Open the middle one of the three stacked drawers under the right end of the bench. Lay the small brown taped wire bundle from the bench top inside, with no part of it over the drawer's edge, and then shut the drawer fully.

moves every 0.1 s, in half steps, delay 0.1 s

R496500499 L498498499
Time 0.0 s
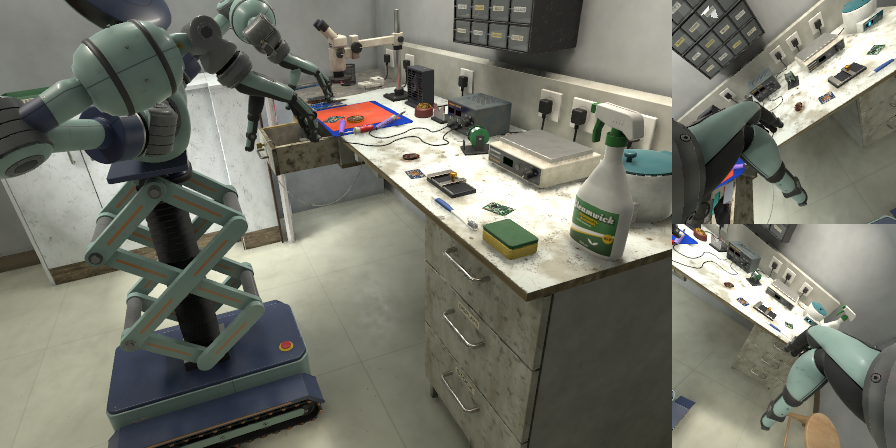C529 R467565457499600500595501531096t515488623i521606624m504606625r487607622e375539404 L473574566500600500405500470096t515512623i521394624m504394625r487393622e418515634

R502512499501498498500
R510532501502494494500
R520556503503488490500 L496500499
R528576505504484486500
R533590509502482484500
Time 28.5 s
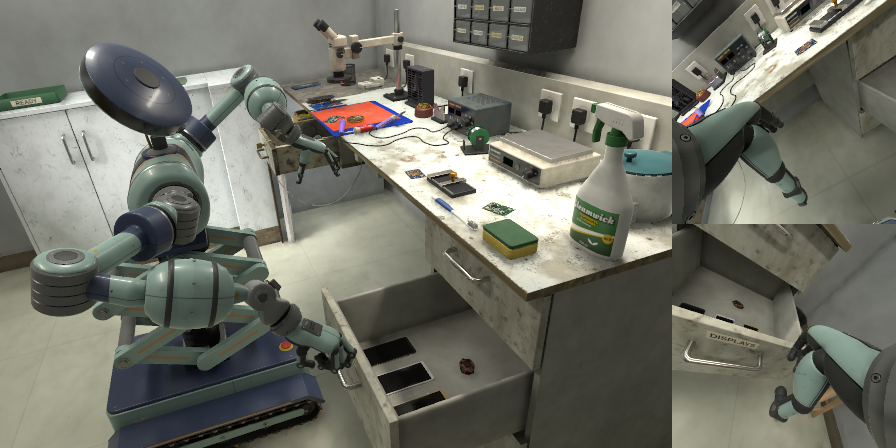C529 R476680415500600497599500489029t516517607i516578608m506543574r490540566e375601403 L473629566500600500405499470096t515512623i521394624m504394625r487393622e418570634

R515592481504496499500
R540558498
R562524515
R584502527
R604496536
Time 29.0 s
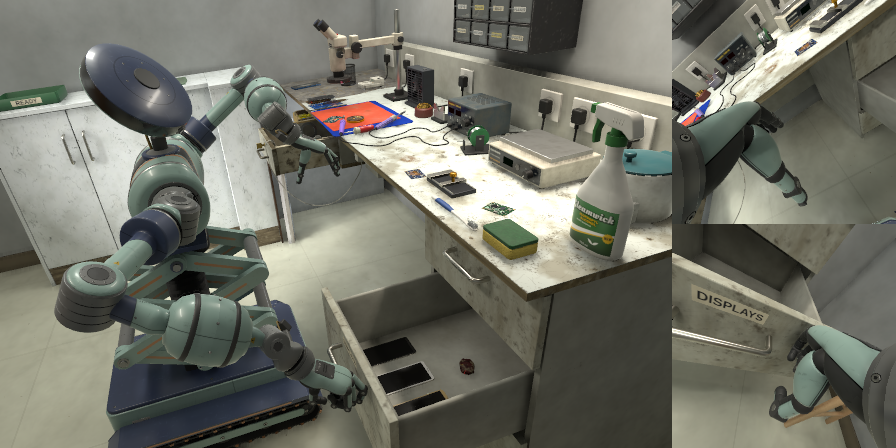C529 R484696413500600500600500491027t516517607i516573608m506543574r490540566e389608400 L473629566500600500405500470096t515512623i521394624m504394625r487393622e418570634

R622498541i499506500
R624496541i499508499
R622496541i499509499
R622496541i499510499
R622494541i499510500
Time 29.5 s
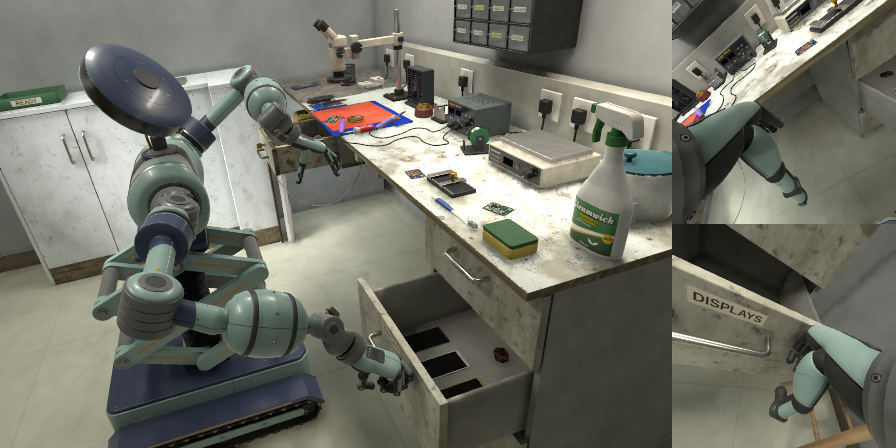C529 R512696422502600500600498491026t516517607i517573607m506543574r490540566e415616403 L473629566500600500405500470096t515512623i521394624m504394625r487393622e418570634

R622494541i499511500
R622492539e625532560
R618492538i499511499e622528570
R601490531
R580490526
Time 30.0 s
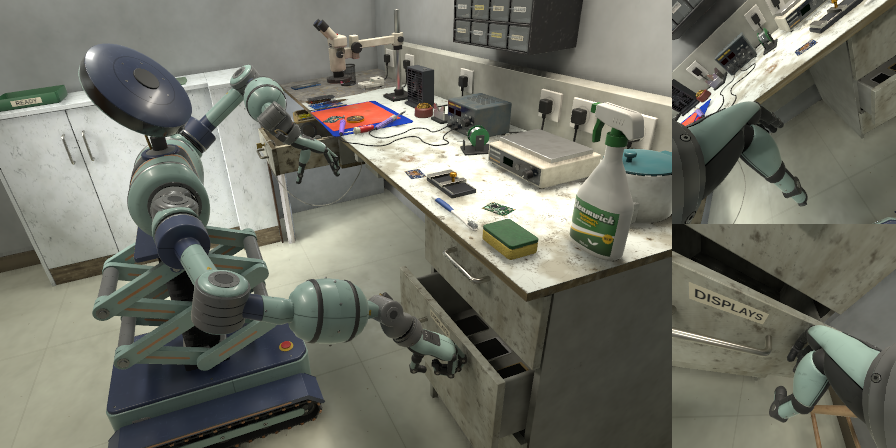C529 R541697431501600500600499492028t516517607i516577607m506543574r490540566e440623415 L473630566500600500405500470096t515512623i521394624m504394625r487393622e418571634

R561490520
R549490517
R541490515
R538490514
R527490509
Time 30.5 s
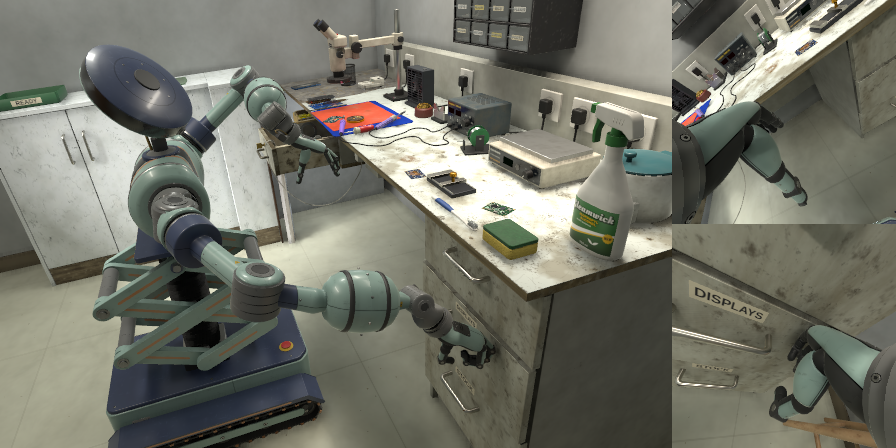C529 R553697435501600499600499492029t516517607i516578607m506543574r490540566e449626423 L473629566500600500405500470096t515512623i521394624m504394625r487393622e417570634

R516490509
hold
Ri499513499
R511490507
R497490503t499496503i498518502
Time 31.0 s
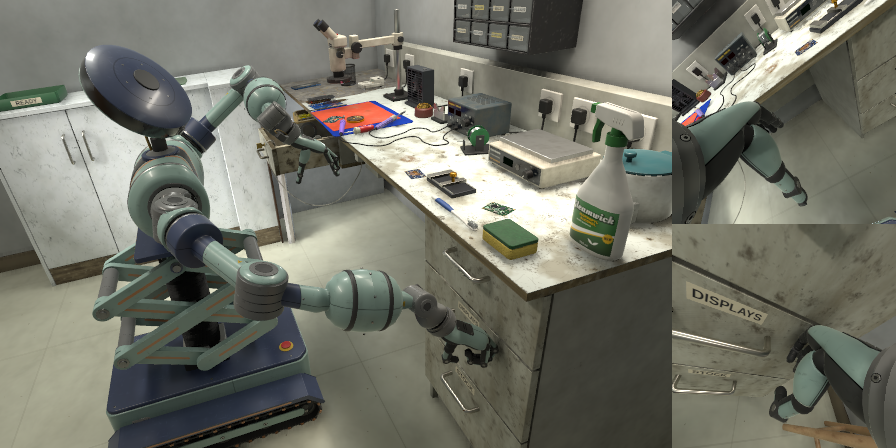C529 R554697435503600499600497491027t516517607i516574607m506543574r490540566e449626423 L473629566500600500405500470096t515512623i521394624m504394625r487393622e417570634

R476490496t499493508i498522506
R452484487t499490513i499527511
R427484478t500490513i501515512
R416478473t501491509i501500510
R414474473t502493505i501491506
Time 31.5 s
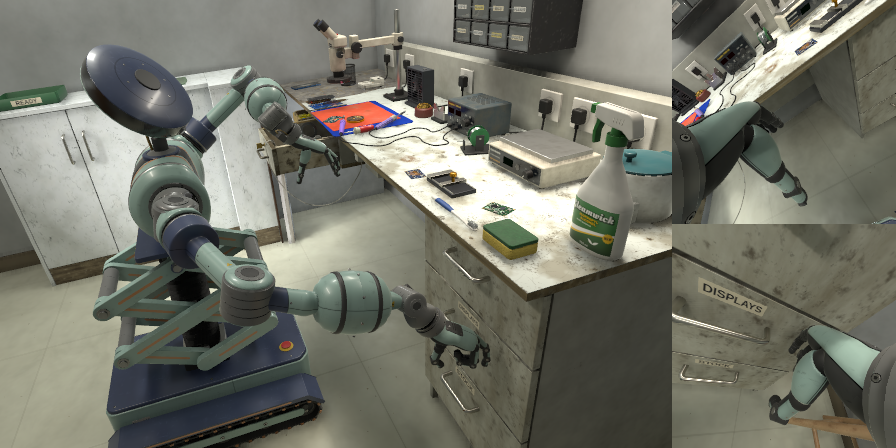C529 R543695432501600499600499492055t515505622i515605621m506543574r490540566e438623414 L473629566499600500405499470096t515512623i521394624m504394625r487393622e418570634

R417470476t500497502i500491503
R425472478501500502500t499498500
R443478483
R461484490
R481490495
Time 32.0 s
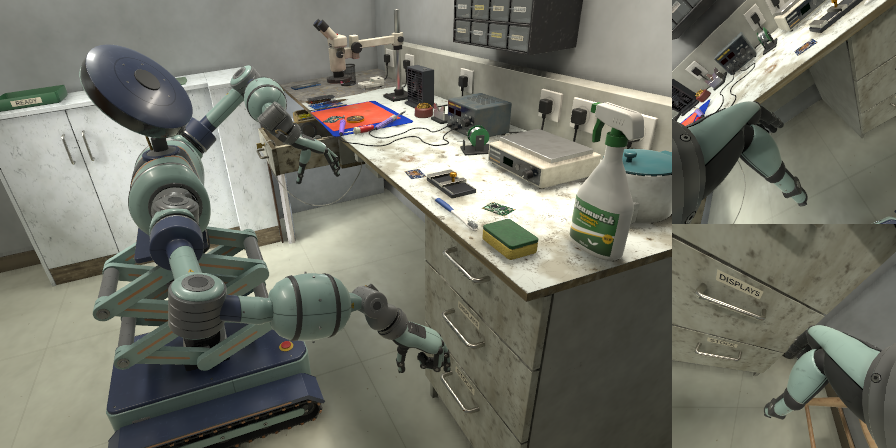C529 R526688427500600500600500492055t515499624i515595625m506543574r490540566e422619406 L473629566499600500405499470096t515512623i521394624m504394625r487393622e418570634

R492496498
hold
hold
hold
R498498499
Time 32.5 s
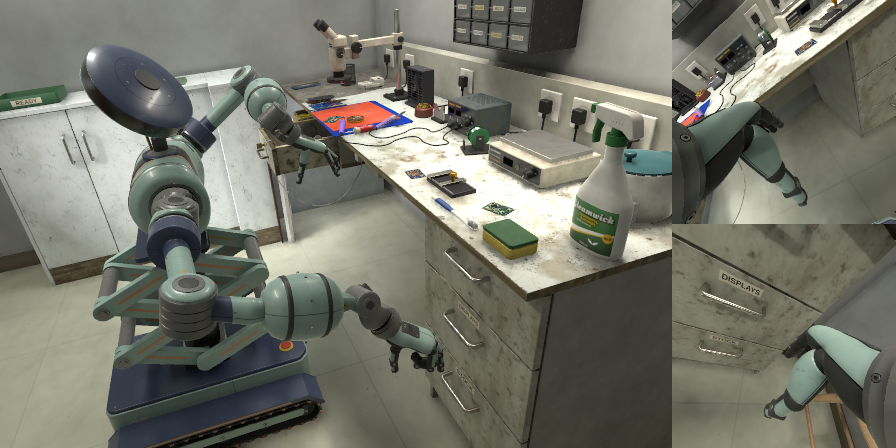C529 R524687426500600500600500492055t515499624i515595625m506543574r490540566e421618405 L473630566499600500405499470096t515512623i521394624m504394625r487393622e417570634

hold
hold
hold
hold
hold
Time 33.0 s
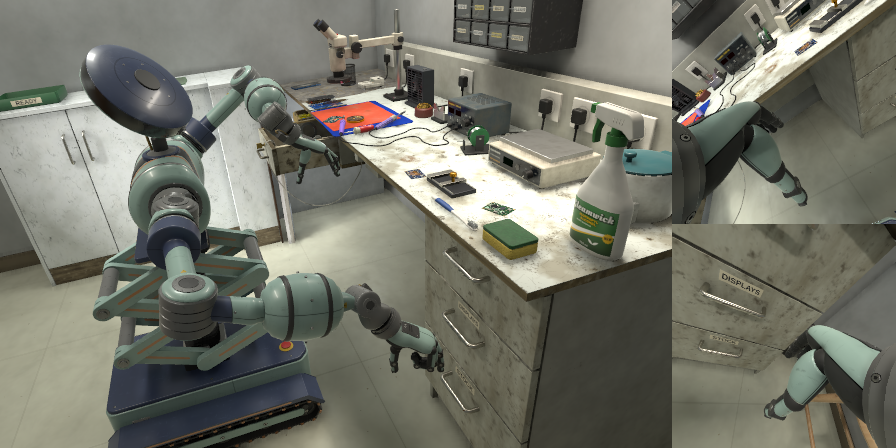C529 R524687426500600500600500492055t515499624i515595625m506543574r490540566e421618405 L473629566499600500405499470096t515512623i521394624m504394625r487393622e417570634

hold
hold
hold
hold
hold
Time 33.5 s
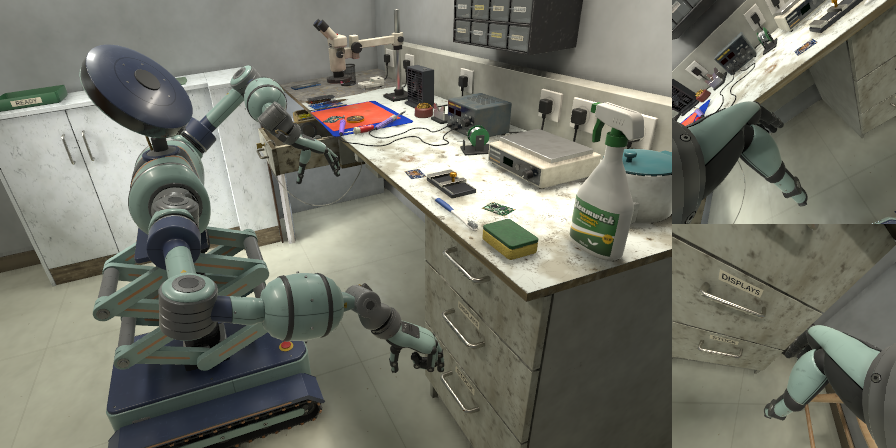C529 R524687426500600500600500492055t515499624i515595625m506543574r490540566e421618405 L473629566499600500405499470096t515512623i521394624m504394625r487393622e417570634

hold
hold
hold
hold
hold
